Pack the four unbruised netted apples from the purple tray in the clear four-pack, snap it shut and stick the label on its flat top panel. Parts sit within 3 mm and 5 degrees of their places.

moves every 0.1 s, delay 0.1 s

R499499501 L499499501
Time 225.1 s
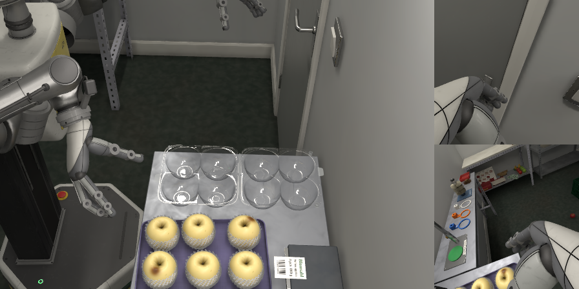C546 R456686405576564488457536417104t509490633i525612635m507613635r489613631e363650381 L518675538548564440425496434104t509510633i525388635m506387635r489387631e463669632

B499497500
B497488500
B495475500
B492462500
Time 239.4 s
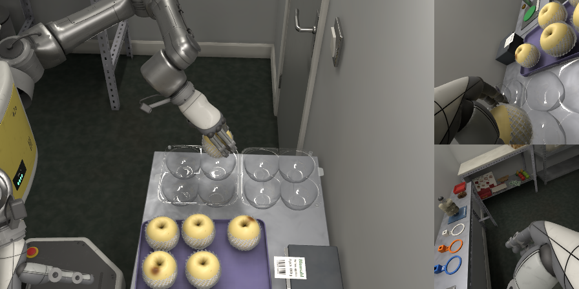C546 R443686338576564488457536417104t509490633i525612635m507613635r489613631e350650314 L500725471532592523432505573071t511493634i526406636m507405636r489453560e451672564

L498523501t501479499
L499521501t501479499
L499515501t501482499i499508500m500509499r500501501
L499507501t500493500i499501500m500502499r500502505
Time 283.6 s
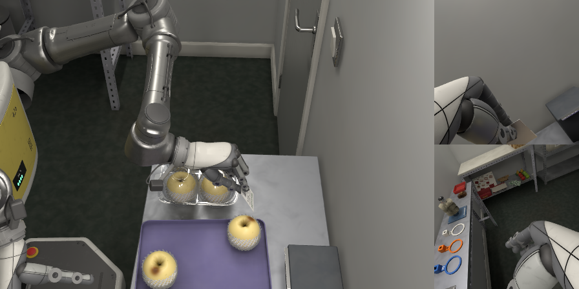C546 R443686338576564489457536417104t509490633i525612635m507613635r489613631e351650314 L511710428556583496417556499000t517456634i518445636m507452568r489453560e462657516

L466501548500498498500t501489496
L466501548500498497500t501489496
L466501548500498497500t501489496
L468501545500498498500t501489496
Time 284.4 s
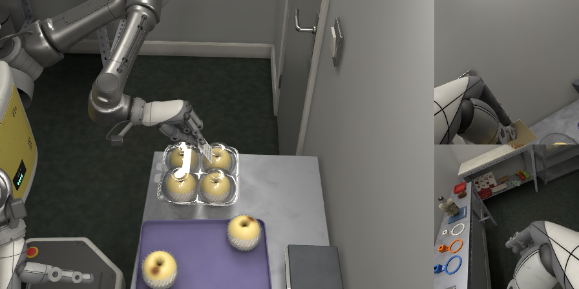C546 R443686338576564489457536417104t509490633i525612635m507613635r489613631e351650314 L489710461562579497421561496000t517456634i518445636m507452568r489453560e455651539

Lt501489496
Lt501489496
L499501501t501490497i502511496
L501506500501502500500t500492497i501509496
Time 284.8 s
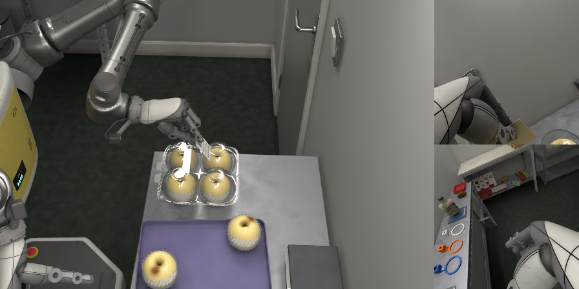C546 R443686338576564489457536417104t509490633i525612635m507613635r489613631e351651314 L489711461561579497421561495000t517456634i518445636m507452568r489453560e455651538

L503512499502504500500t500493498i501508497
L503514499t500493498
L500512500t500494498i501507498m500500501r500501501
L496510501500501504500t500494498
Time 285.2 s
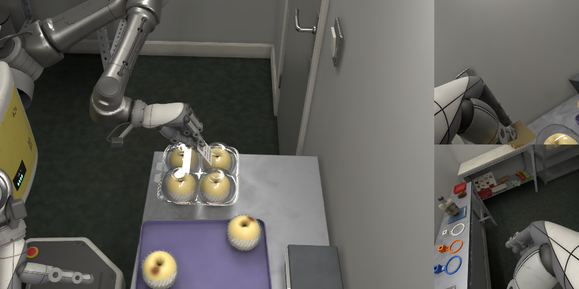C546 R443686338576564488457536417104t509490633i525612635m507613635r489613631e351651314 L490715460561579497421561499000t517457634i518444636m507452568r489453560e457654538

L492509501500501508500t500494498i501507498m500500502
L492508501500500510500t500494498i501506498r500500501
L494508501501500511500t500494498
L497507501501500513500t500494498m500500501r500500501
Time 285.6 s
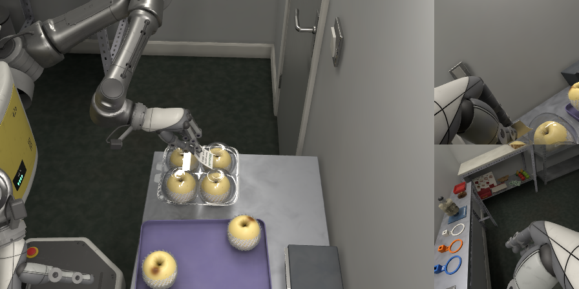C546 R442686338576564488457536417104t509490633i525612635m507613635r489613631e351651314 L488720460552585497415552500000t517458634i518445635m507452570r489454562e457655540

L498507501500500515500t500493498i501504499r500501501
L499507501500500516500t500493498
L500506501500500517500t500493498
L501506501501500518500
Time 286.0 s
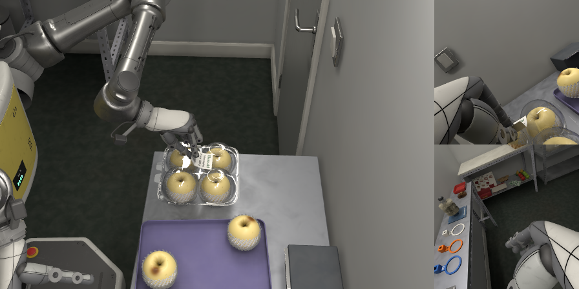C546 R443686338576564489457536417104t509490633i525612635m507613635r489613631e351651314 L486723460533594498406533500000t517458634i518445636m507452571r489455563e456656544

L502505501501500519500
L502503501500500519500
L502501501500500518500
L500500501500500512500
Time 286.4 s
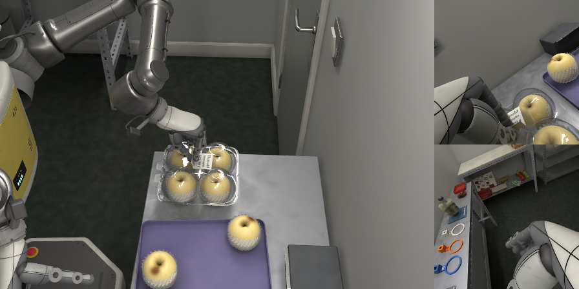C546 R443686338576564489457536417104t509490633i525612635m507613635r489613631e351651314 L487726461507600499400507500000t517457634i518445636m507452571r489455563e456658547

hold
hold
Lt500495499i500504499m500500501r500500501
L499500501t500498500i500501500m500500501r500500501
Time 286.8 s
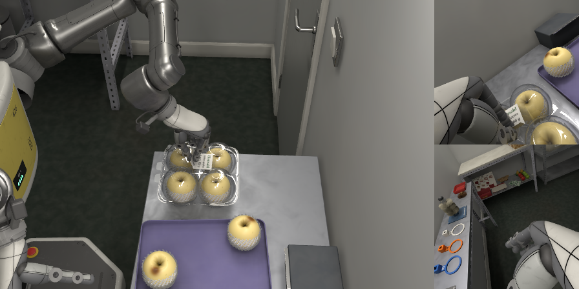C546 R443686338576564488457536417104t509490633i525612635m507613635r489613631e350651314 L486726461500600499400500500000t517458634i518444636m507452571r489455563e456659547

Lt500501500i500499500m500500499r500500499
Lm500500499r500500499
Lt500501500i500499500
Lt500502500i500499500
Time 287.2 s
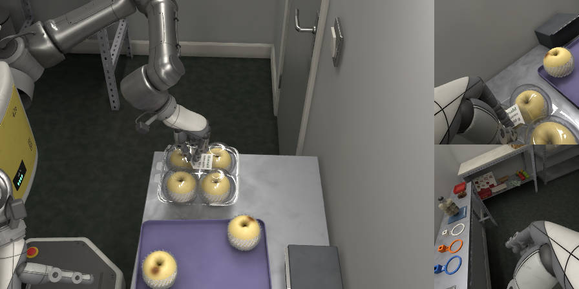C546 R443686338576564488457536417104t509490633i525612635m507613635r489613631e351651314 L486726460500600499400500500000t517458635i518443636m507452570r489455562e456659547

Lt500504500i500497500
Lt499508500i499492500m500501503r500501503
Lt499510500i499492500m500501506r500501506
Lt499509499r500501506
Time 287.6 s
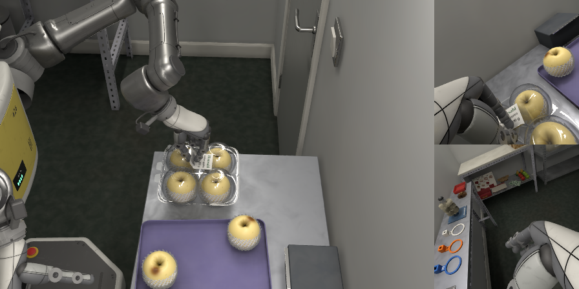C546 R443686338576564488457536417104t509490633i525612635m507613635r489613631e351651314 L487726460500600499400500500002t516464635i518438636m507453572r489456564e456659547

L499499501i499496500m500499504r500501505
Li498495501m500500502
Lt499503500i499498500m500500504r500500502
Lt500495500i500504499m500501501r500499500
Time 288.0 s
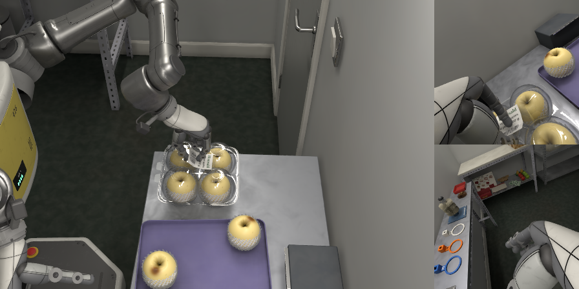C546 R443686338576564488457536417104t509490633i525612635m507613635r489613631e351651314 L487726460500600499400500500007t516467633i517436635m507452577r489457570e456659547

L499499501i501505499m500500497r500500497
Lt500494500r500500497
Lt500497500m500500497r500500497
Lt500498500m500500497r500500497
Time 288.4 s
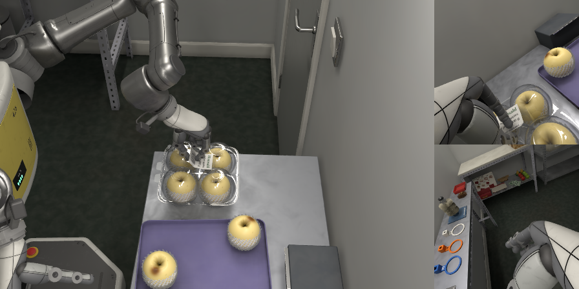C546 R443686338576564488457536417104t509490633i525612635m507613635r489613631e351651314 L487726460500600499400500500000t517462633i518440634m507453575r489456568e456659547

Li500498500r500499497
Lt499500500
Lt499501500i499497501m500500501r500499500
Lt499502500i499497501r500500502
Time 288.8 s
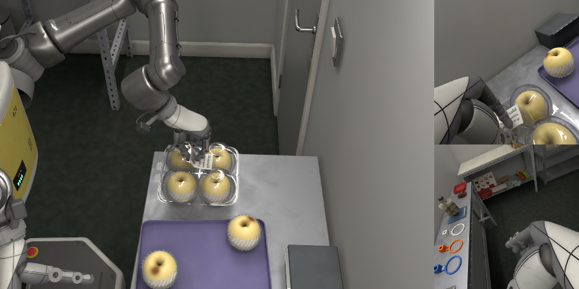C546 R443686338576564488457536417104t509490633i525612635m507613635r489613631e351651314 L487726460500600499400500500000t517462633i518439634m507453573r489455565e456659547

Li499497501m500500502r500501503
Lt499503501i499496501m500501504r500501504
Lt499503501i499496501m500501504r500501505
Lm500501504
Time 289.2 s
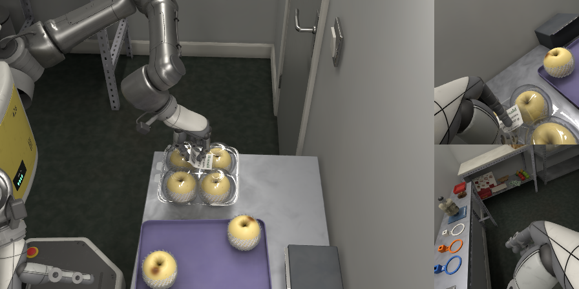C546 R443686338576564488457536417104t509490633i525612635m507613635r489613631e351651314 L487726460500600499400500500005t516465634i517435636m507453577r489456568e456659547

Li500498500m499500502
Lm499499502
hold
hold
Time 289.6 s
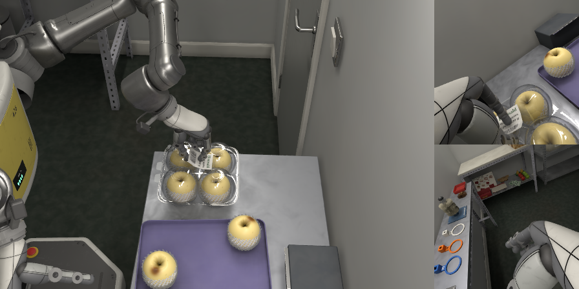C546 R443686338576564488457536417104t509490633i525612635m507613635r489613631e351651314 L487726460500600499400500500007t516466634i517432636m506453580r489457571e456659547

hold
L499498501500500496500
L498497501499500493500t500501500
L498497501499500494500t499505500i499496500
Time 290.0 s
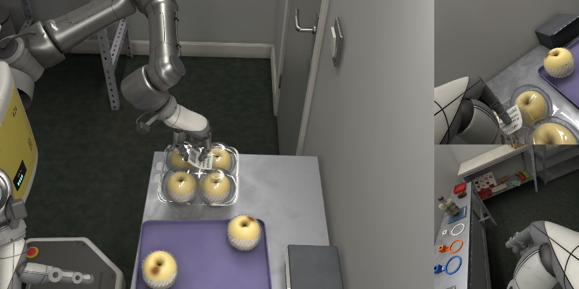C546 R443686338576564488457536417104t509490633i525612635m507613635r489613631e351651314 L487726460503600499400503500008t516466634i517432636m506453580r489457571e455658547

Lt499508500i500493500
Lt498510500i499490500
Lt499511500i500488500
Lt498511500i499488500
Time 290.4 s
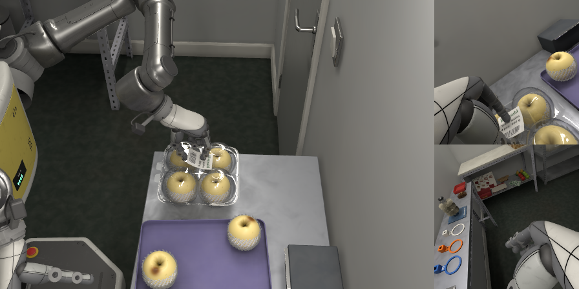C546 R443686338576564488457536417104t509490633i525612635m507613635r489613631e351651314 L487725460507600499400507500021t514475635i516424636m506453581r489457571e455658547

Li500492500
hold
hold
hold
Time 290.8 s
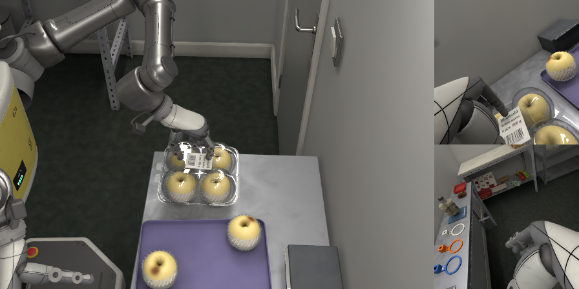C546 R443686338576564488457536417104t509490633i525612635m507613635r489613631e351651314 L487725460507600499400507500035t513484635i516414636m506453580r489457571e455658547

hold
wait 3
L500498501499501497500
L501496501497502493500
L502494501495502490500
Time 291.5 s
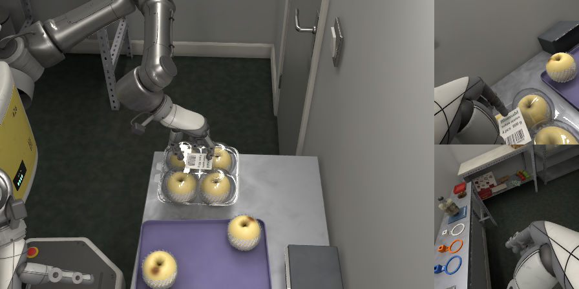C546 R443686338576564489457536417104t509490633i525612635m507613635r489613631e351651314 L488725460511599497401511501035t513484635i516414636m506453580r489457571e455658548

L502494502494502488500
L503494502494503488500
L503494501494503488500
L503495501495502490500
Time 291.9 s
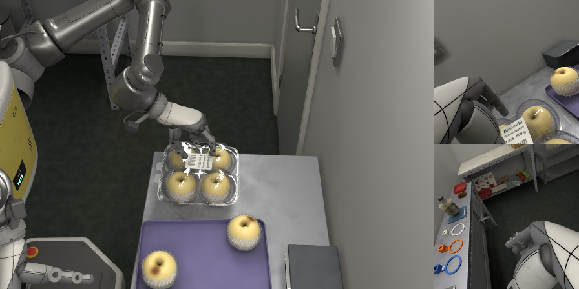C546 R443686338576564489457536417104t509490633i525612635m507613635r489613631e351651314 L490722460527596488404527503035t513484635i516414636m506453580r489457571e453658552

L502498501497501493500
L500506501498501496500
L499512501
L499505501
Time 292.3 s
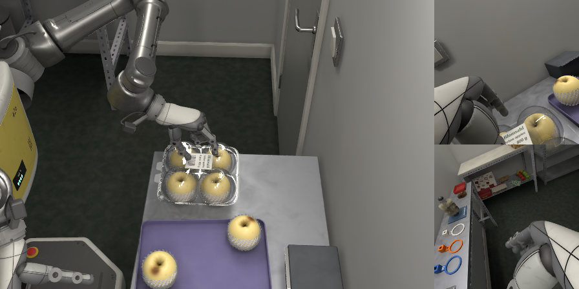C546 R443686338576564489457536417104t509490633i525612635m507613635r489613631e351651314 L491723460533593484406534504034t513484634i516414636m506453580r489457571e454661553

L500495501t500501500
L507493501
L511495501
L508504501
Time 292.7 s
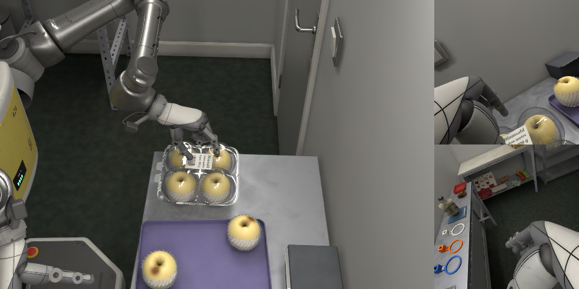C546 R443686338576564489457536417104t509490633i525612635m507613635r489613631e351651314 L493722460533593484406534504035t513484634i516414636m506453580r489457571e453660553

L502510501
L499503501
L500494501
L507493500t500503500
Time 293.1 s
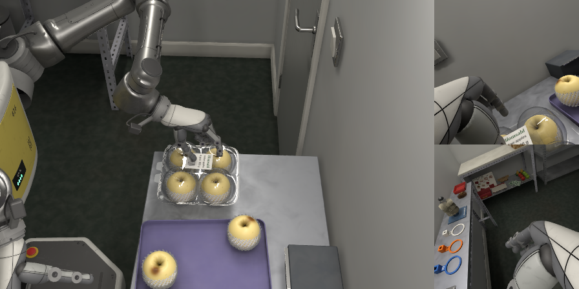C546 R443686338576564488457536417104t509490633i525612635m507613635r489613631e351651314 L494723460533593484406534504035t513484634i516414636m506453580r489457571e454661553

L511496500t500501500
L508505501
L503509501
L499502501e501500497
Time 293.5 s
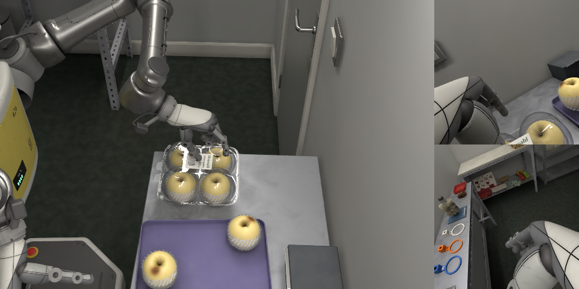C546 R443686338576564488457536417104t509490633i525612635m507613635r489613631e351651314 L498723460533593484406534504035t513484634i516414636m506453580r489457571e454662553

L500495501e499495497
L507493500
L511495501
L508504501
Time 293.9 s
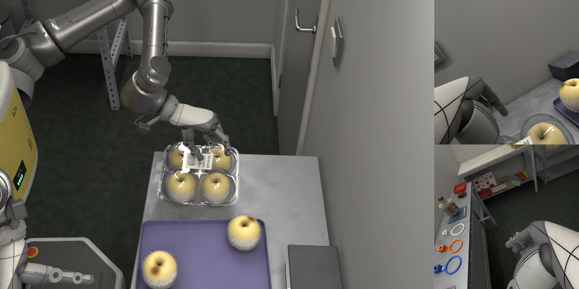C546 R443686338576564489457536417104t509490633i525612635m507613635r489613631e351650314 L500722460533593485406534504035t513485634i516414636m506453580r489457571e454661553

L502510501
L499503501
L501494501
L507492501
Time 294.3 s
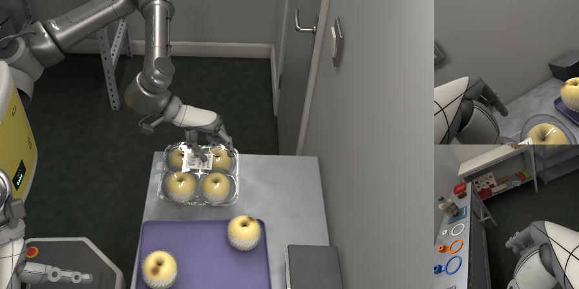C546 R442686338576564488457536417104t509490633i525612635m507613635r489613631e351650314 L501723460533593484406534504035t513484634i516414636m506453580r489457571e454662553

L511495501
L507505501
L502511500
L499509500
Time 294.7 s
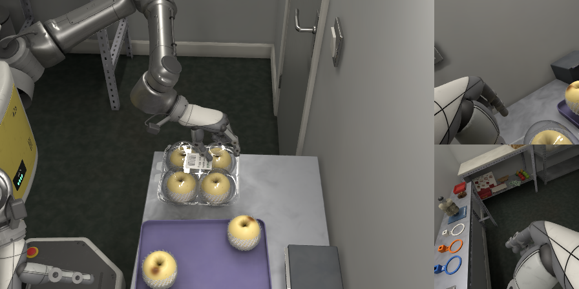C546 R443686338576564488457536417104t509490633i525612635m507613635r489613631e350650314 L504723459533593484406534504035t513484634i516414636m506453580r489457571e454662553

hold
hold
Lt499504500
L501504501
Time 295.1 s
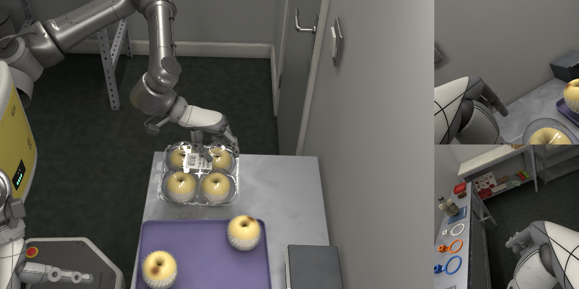C546 R442686338576564489457536417104t509490633i525612635m507613635r489613631e351650314 L504724460532593484406533504033t513482634i516414636m506453580r489457571e455663553

L501496502t499505500
L501487504t499506501i500498500
L501478509499500500500t499508500i500495499
L500474516498500502500t499506500i500493500
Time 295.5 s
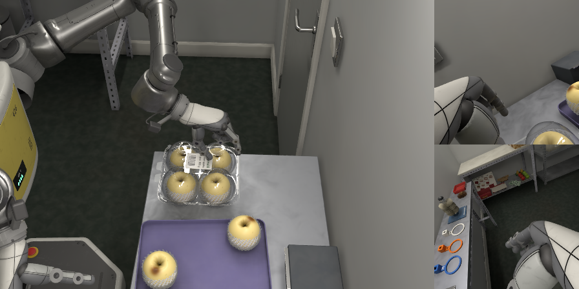C546 R443686338576564489457536417104t509490633i525612635m507613635r489613631e351650314 L505721460532593484406533504039t512487634i516413636m506453580r489457571e454662553

L502473527496501504500
L505474535495502506500i500497500
L507476539494502507500
L506478537494501506500
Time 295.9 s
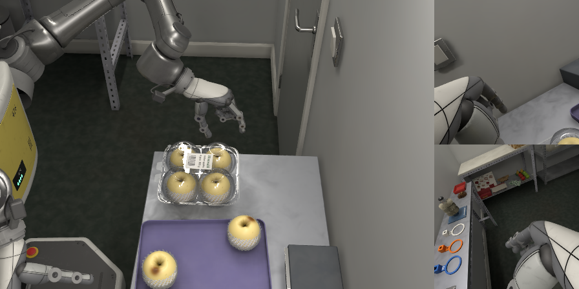C546 R443686338576564489457536417104t509490633i525612635m507613635r489613631e350650314 L506710473525594478404526504047t512492634i516407635m506453580r489457571e443658568

L504482530495501505500
L502486521497501504500
L501492511
L500497504
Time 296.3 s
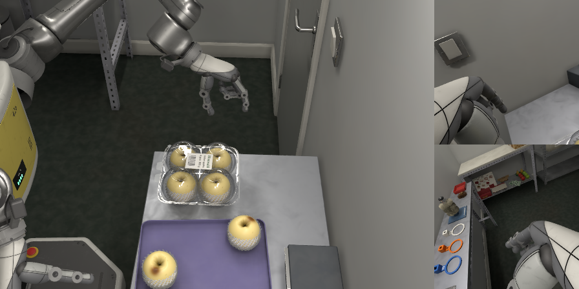C546 R442686338576564488457536417104t509490633i525612635m507613635r489613631e350650314 L508704482519594473402521504047t512492634i516407635m506453580r489457571e436659576

hold
hold
hold
hold
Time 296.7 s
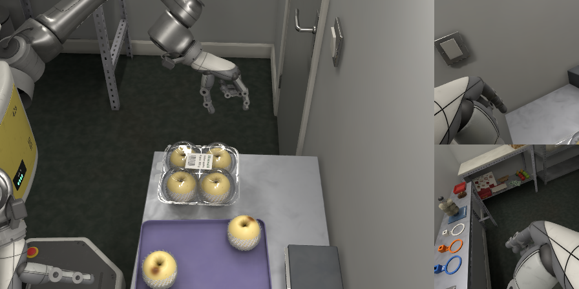C546 R443686338576564488457536417104t509490633i525612635m507613635r489613631e350650314 L508704482519595473402521504047t512492634i516407635m506453580r489457571e436659576

hold
hold
hold
hold
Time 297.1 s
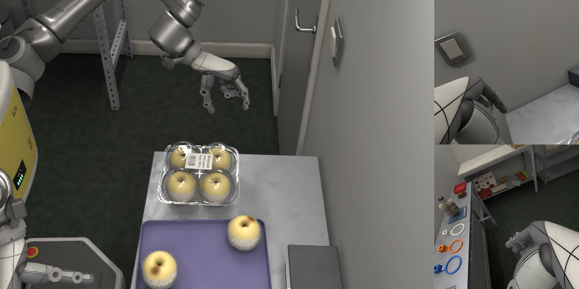C546 R443686338576564488457536417104t509490633i525612635m507613635r489613631e350650314 L508704482519595473402521504047t512492634i516407635m506453580r489457571e436659576

hold
hold
hold
hold
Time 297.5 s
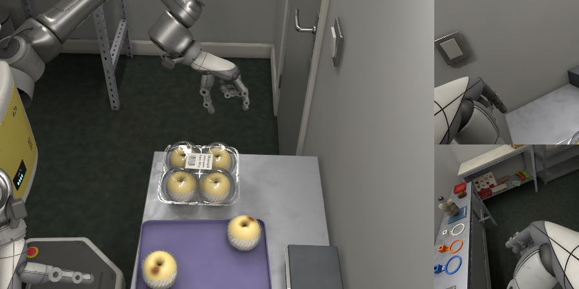C546 R443686338576564488457536417104t509490633i525612635m507613635r489613631e350650314 L508704482519595473402521504047t512492634i516407635m506453580r489457571e436659576

done
